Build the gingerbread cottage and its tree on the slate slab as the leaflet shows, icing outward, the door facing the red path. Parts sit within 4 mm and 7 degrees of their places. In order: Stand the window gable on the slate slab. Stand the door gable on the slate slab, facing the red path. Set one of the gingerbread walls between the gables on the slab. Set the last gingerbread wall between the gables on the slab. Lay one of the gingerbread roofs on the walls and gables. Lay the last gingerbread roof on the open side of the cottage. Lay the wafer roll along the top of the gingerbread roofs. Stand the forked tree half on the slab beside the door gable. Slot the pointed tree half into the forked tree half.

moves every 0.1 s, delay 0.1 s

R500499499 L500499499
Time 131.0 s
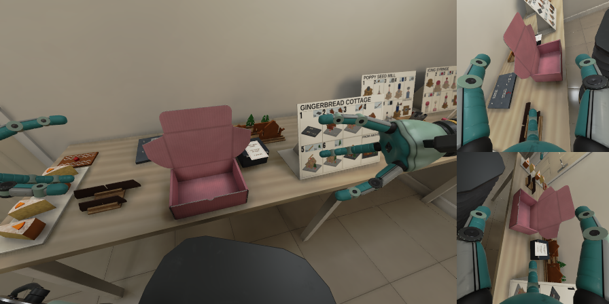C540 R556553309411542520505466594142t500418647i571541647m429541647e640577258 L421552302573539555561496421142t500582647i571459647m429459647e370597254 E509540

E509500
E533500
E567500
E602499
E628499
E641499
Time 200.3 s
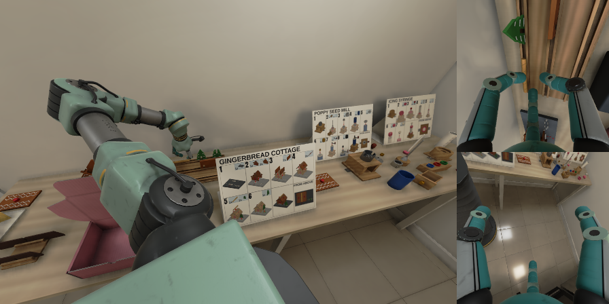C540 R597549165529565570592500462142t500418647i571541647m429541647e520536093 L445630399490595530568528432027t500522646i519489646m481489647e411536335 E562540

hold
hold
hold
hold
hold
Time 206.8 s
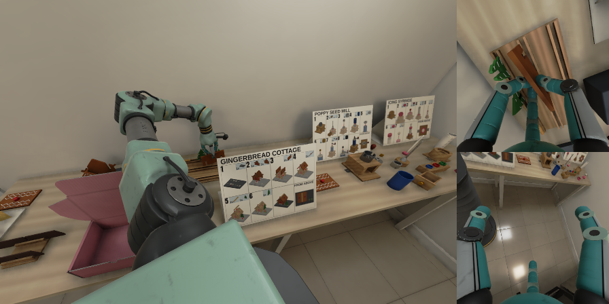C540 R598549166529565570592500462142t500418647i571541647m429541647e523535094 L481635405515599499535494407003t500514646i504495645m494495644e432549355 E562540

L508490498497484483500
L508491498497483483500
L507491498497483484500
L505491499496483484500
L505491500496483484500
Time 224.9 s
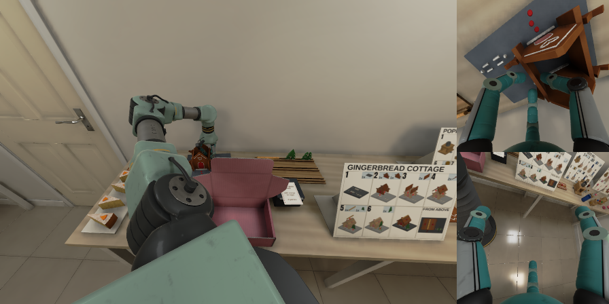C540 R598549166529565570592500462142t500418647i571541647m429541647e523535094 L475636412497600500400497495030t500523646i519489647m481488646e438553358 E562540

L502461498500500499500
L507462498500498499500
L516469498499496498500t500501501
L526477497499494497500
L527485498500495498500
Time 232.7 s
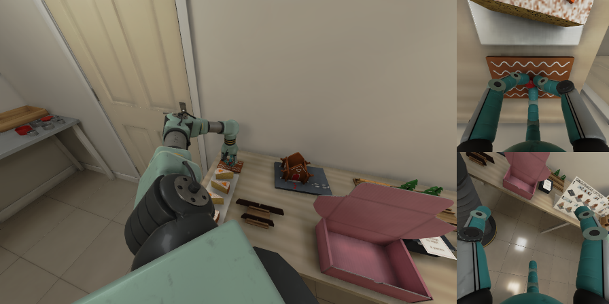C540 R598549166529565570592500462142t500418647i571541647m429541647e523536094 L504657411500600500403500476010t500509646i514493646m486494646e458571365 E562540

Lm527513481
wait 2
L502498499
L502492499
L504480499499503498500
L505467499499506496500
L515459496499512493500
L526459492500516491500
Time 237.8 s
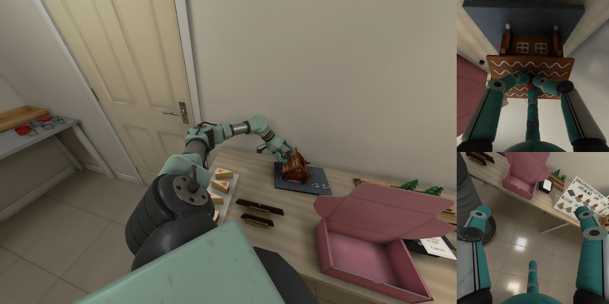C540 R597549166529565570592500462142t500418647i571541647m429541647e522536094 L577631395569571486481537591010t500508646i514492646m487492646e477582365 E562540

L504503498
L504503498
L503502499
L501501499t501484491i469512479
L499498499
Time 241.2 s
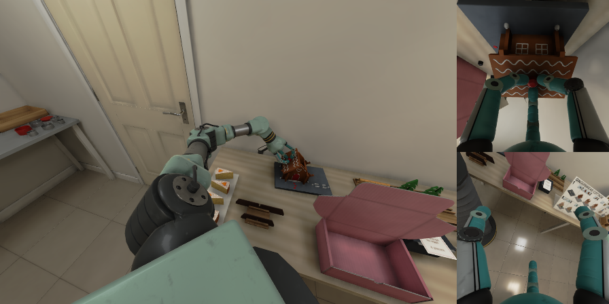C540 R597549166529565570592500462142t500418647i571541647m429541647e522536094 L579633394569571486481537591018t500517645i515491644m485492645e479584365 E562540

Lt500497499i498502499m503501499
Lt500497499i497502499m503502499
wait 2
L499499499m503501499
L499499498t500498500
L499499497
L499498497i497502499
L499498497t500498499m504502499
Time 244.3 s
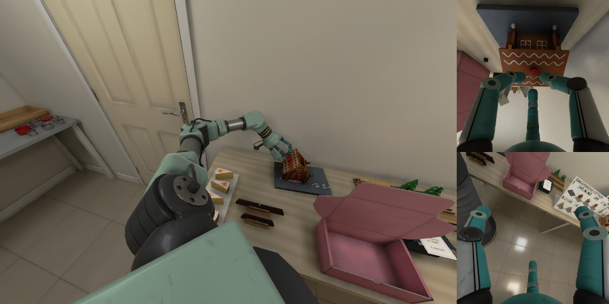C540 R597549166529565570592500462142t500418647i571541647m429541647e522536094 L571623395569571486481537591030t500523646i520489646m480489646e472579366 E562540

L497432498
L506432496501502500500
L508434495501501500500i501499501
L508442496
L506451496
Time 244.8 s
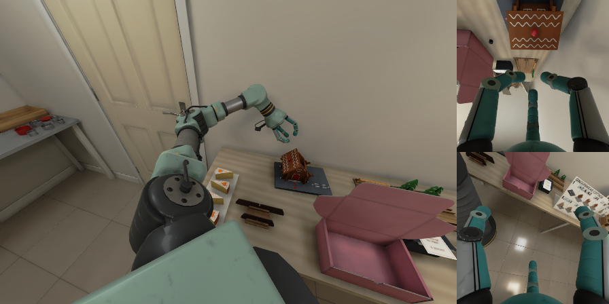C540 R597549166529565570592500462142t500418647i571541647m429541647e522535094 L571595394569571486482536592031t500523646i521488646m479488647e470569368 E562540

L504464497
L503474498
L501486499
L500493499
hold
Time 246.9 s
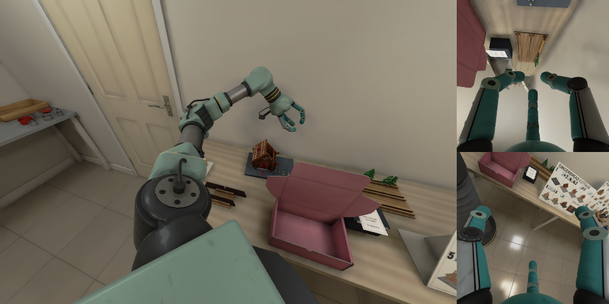C540 R598549166529565570592500462142t500418647i571541647m429541647e522535094 L573583393569571486482535592032t500523646i521488647m479488647e475564369 E562540

B542435507
B543434507
B544434508
B545433508
B544433508
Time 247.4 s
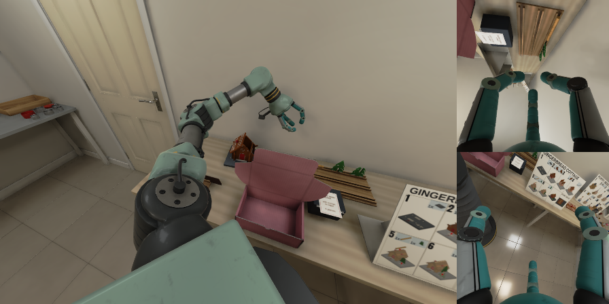C540 R597549166529565570592500462142t500418647i571541647m429541647e522536094 L573582394569571486482535592032t500523646i521488647m479488647e475564369 E562540

B543433507
B543434507
B543435507
B541437508
B539440507
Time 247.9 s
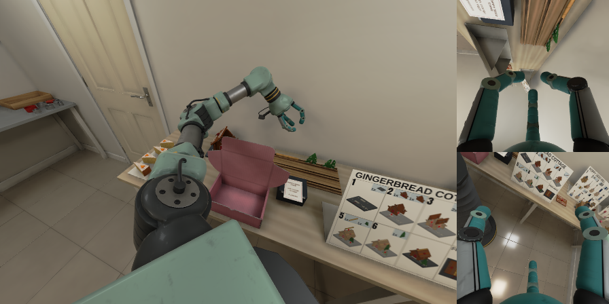C540 R597549166529565570592500462142t500418647i571541647m429541647e522536094 L573582394569571487482535592032t500523646i521488647m479488647e474564369 E562540

B537443507
B536446506
B533449506
B530454505
B527458505
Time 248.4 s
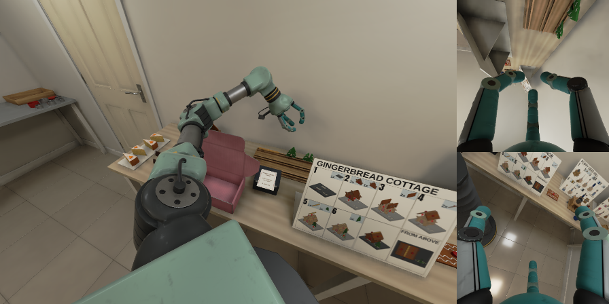C540 R597549166529565570592500462142t500418647i571541647m429541647e521536094 L573583393569571487482535592032t500523646i521488647m479488647e473564369 E562540

B524463504
B521467504
B518473503
B515478503
B510484502
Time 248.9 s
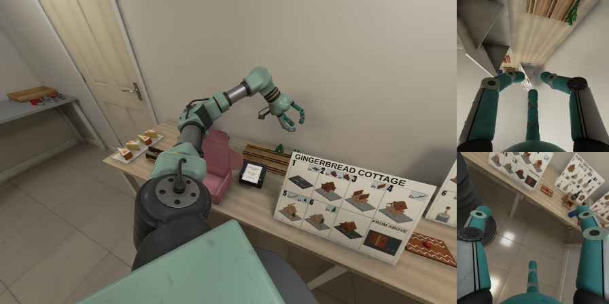C540 R597549166529565570592500462142t500418647i571541647m429541647e520536095 L572582394569571487482535592032t500523646i521488647m479488647e472564370 E562540

B506490501
B503495500
B503497500
B504494501
B508488502
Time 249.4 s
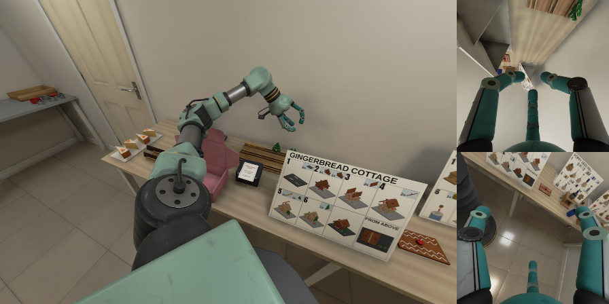C540 R597549166529565570592500462142t500418647i571541647m429541647e522536094 L573582393569571487482535592032t500523646i521488647m479488647e474564369 E562540

B512481502
B516476503
B518471503
B522466504
B525460504
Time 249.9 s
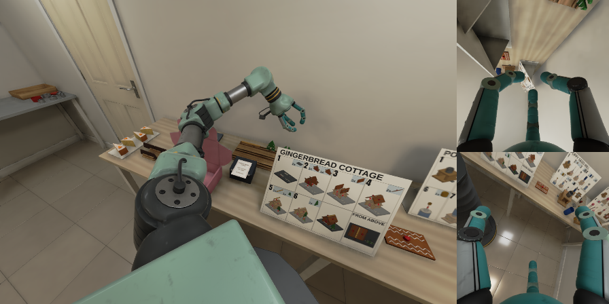C540 R598549165529565570592500462142t500418647i571541647m429541647e521536095 L573583393569571486482535592032t500523646i521488647m479488647e473564370 E562540

B528456505
B531452506
B534448506
B536444506
B537442506
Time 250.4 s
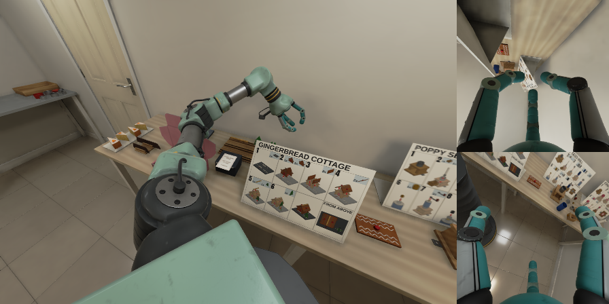C540 R598549166529565570592500462142t500418647i571541647m429541647e520535095 L573583393569571486482535592032t500524646i521488647m479488647e473564370 E562540

B539439507
B541437508
B543434508
B543433508
B544432507
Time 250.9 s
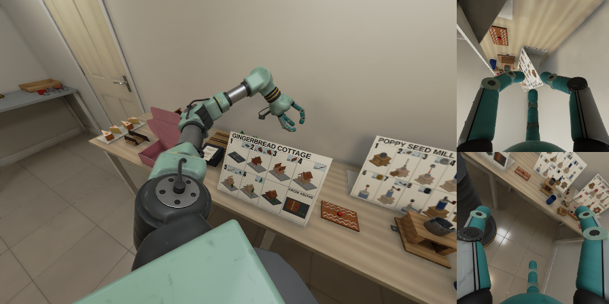C540 R598549166529565570592500462142t500418647i571541647m429541647e519535096 L573583393569571486482535592032t500524646i521488647m479488647e472564371 E562540

B544433507
B544433507
B543433508
B542434508
B541436508
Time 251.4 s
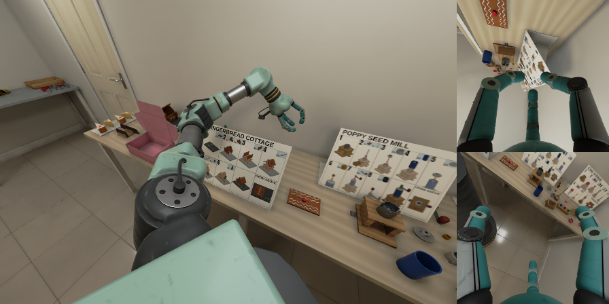C540 R597549166529565570592500462142t500418647i571541647m429541647e522536094 L573583393569571486482535592032t500524646i521488647m479488647e474564369 E562540

B540438507
B539440507
B537444506
B534447506
B532451505
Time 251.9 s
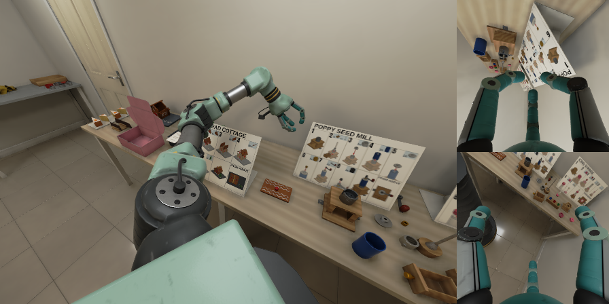C540 R597549166529565570592500462142t500418647i571541647m429541647e521536094 L573583393569571487482535592032t500524646i521488647m479488647e474564369 E562540

B529455505
B526460505
B523464505
B520469504
B517474503
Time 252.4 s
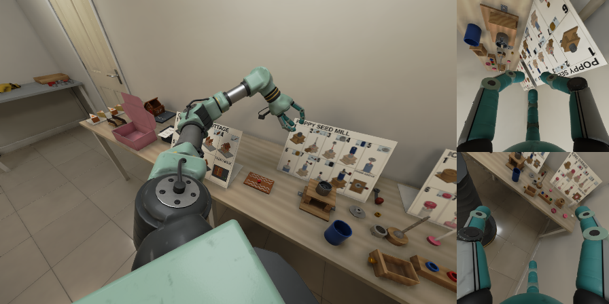C540 R597549166529565570592500462142t500418647i571541647m429541647e519536095 L573582393569571487482535592032t500523646i521488647m479488647e472564370 E562540

B513480502
B509485501
B505491501
hold
hold
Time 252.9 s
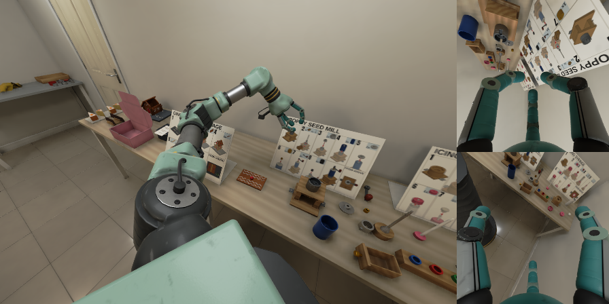C540 R597549166529565570592500462142t500418647i571541647m429541647e521536094 L572582394569571487482535592032t500524646i521488647m479488647e473564369 E562540

hold
hold
hold
hold
hold
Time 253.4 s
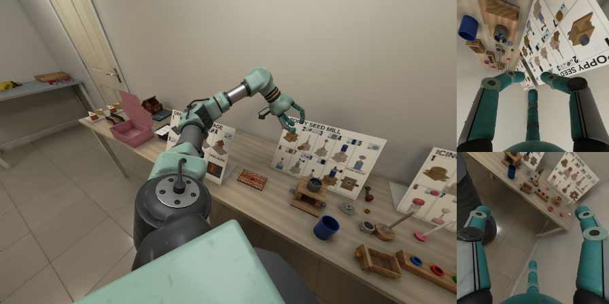C540 R597549166529565570592500462142t500418647i571541647m429541647e522536094 L573583393569571486482535592032t500524646i521488647m479488647e475564369 E562540

hold
hold
hold
hold
hold
L496506502500500502500
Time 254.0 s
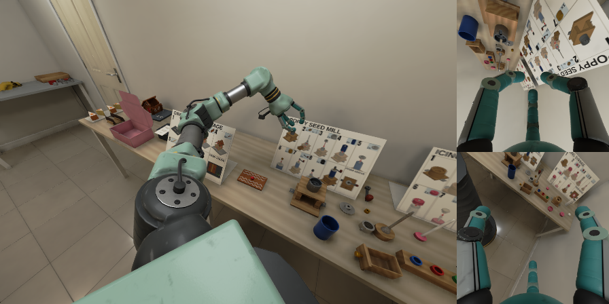C540 R597549166529565570592500462142t500418647i571541647m429541647e522536094 L573583393569571486482535592032t500524646i521488647m479488647e474564369 E562540

L491515506499500504500
L482527515498501507500
L473535521497501511500
L465541518497500516500
L460543507497499521500
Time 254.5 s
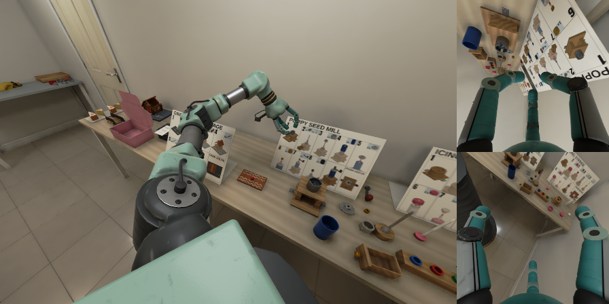C540 R597549166529565570592500462142t500418647i571541647m429541647e522536094 L566592399562577484479536591032t500524646i521488647m479488647e474566369 E562540

L459542491499498523500
L461541479500497524500
L464541473502496524500
L467542473503495524500
L468546476505494523500
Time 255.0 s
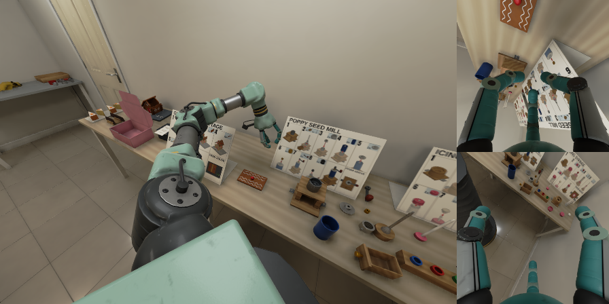C540 R597549166529565570592500462142t500418647i571541647m429541647e522536094 L551610395537592484466529590032t500524646i521488647m479488647e469566368 E562540

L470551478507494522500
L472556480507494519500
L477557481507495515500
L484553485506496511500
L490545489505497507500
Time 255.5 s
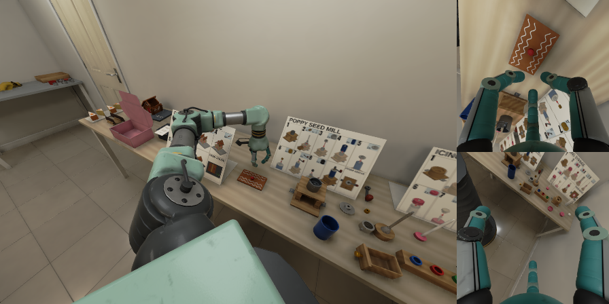C540 R597549166529565570592500462142t500418647i571541647m429541647e522535094 L537633386508600495452508587032t500524646i521488647m479488647e466569367 E562540

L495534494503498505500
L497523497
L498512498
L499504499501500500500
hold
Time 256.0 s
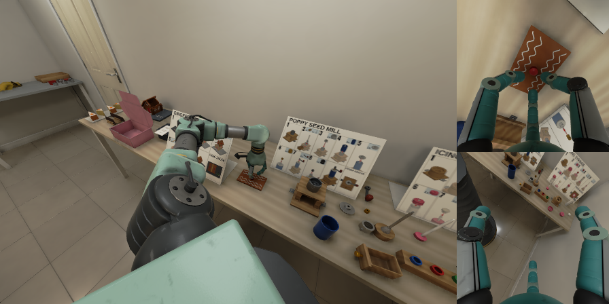C540 R597549166529565570592500462142t500418647i571541647m429541647e522536094 L535648383500600499449500586032t500524646i521488647m479488647e468575366 E562540

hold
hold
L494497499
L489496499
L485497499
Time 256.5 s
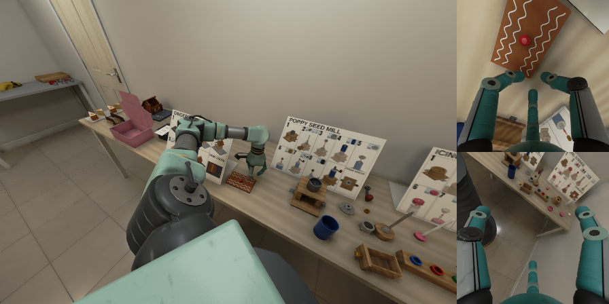C540 R597549166529565570592500462142t500418647i571541647m429541647e522536094 L534648383500600500449500586032t500524646i521488647m479488647e466574366 E562540

L487499498
hold
hold
L499499500500500501500
hold
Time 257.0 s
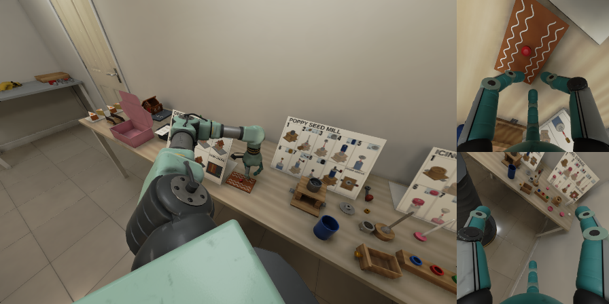C540 R597549166529565570592500462142t500418647i571541647m429541647e522535094 L530648383500600500449500586032t500524646i521488647m479488647e464573366 E562540

hold
hold
L492496497
L485494495
L474494493500499499500
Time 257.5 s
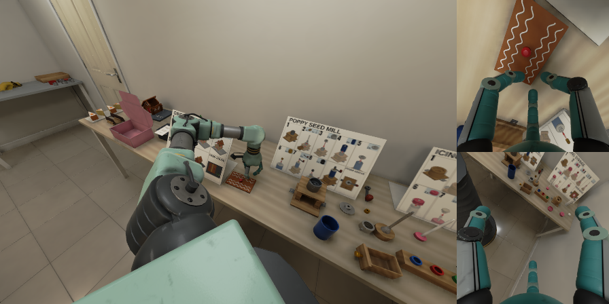C540 R597549166529565570592500462142t500418647i571541647m429541647e522536094 L529648382499600500449499586032t500524646i521488647m479488647e464573366 E562540

L469497492500498499500
L472500493
L480503495
L490503497499499500500
hold
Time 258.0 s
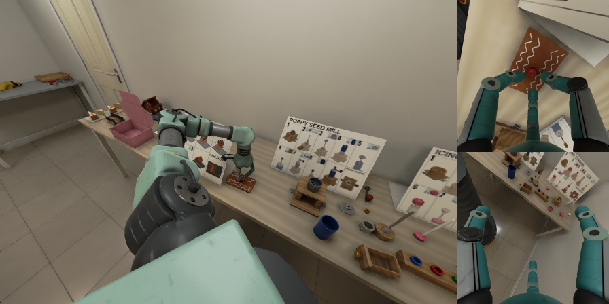C540 R598549166529565570592500462142t500418647i571541647m429541647e523536094 L519648380500600500448500585032t500524646i521488647m479488647e454567365 E562540

hold
hold
hold
hold
hold
hold
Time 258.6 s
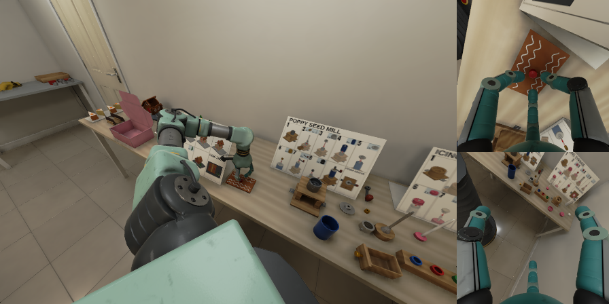C540 R598549166529565570592500462142t500418647i571541647m429541647e522535094 L518648380500600500447500585032t500524646i521488647m479488647e453567364 E562540

L500499500
hold
L499499500
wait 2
L500504499501500500500
L501509499501500501500
L501517498
L500520499
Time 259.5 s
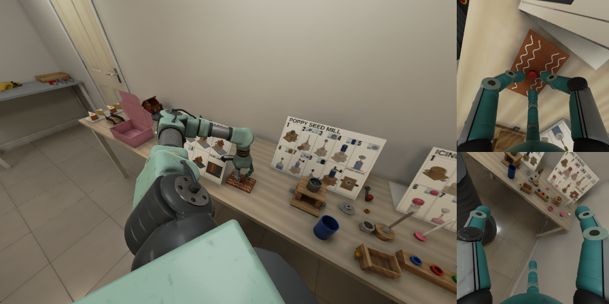C540 R598549166529565570592500462142t500418647i571541647m429541647e522536094 L518650380500600500447500585032t500524646i521488647m479488647e454567365 E562540

L499518499
L499512500
L499506499
L499502499
hold
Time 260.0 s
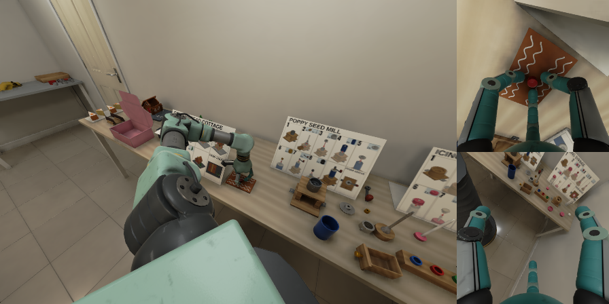C540 R598549166529565570592500462142t500418647i571541647m429541647e522536094 L519656380499600500447499585032t500524646i521488647m479489647e456571365 E562540

Lt500496500i496502500m504502500
Li495503500
Lt500495500m505502500
Lt500496500i494503500m505502500
Lt500496500m505502500
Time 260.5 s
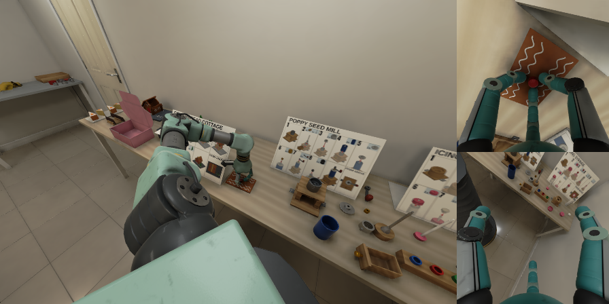C540 R598549166529565570592500462142t500418647i571541647m429541647e523535094 L518656380499600500447499585025t500519646i519489647m483490647e456571365 E562540

Lt500496500i494503499m505503500
Lt500496500i494503499m502502500
Lt500501500i494503499m500500499
Lt500499499i499501499m501502499
Lt500490496i489506494m512508494
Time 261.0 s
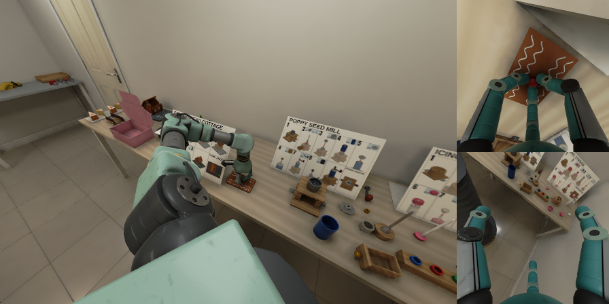C540 R598549166529565570592500462142t500418647i571541647m429541647e522535094 L519656380499600500447499585016t500516647i513492647m486491647e456571365 E562540

Lt500482491i480512487m522513486
Lt500477487i474516480m528516480
Lt500479487
Lm526516481
Li475515481
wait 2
L502496498
L505492496
L511485493
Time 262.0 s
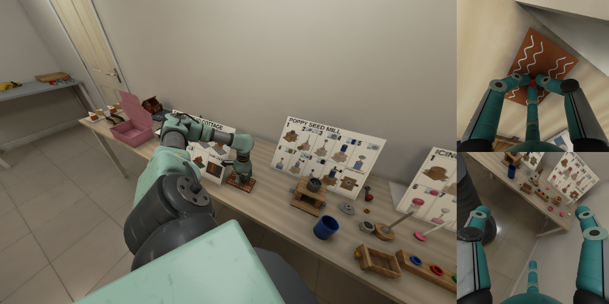C540 R598549166529565570592500462142t500418647i571541647m429541647e522535094 L519656379499600500447499585012t500514646i512493646m489492646e456571365 E562540

L515479490
L518474488501500500500
L519470487502500499500
L520461488504500498500
L519452491506501497500
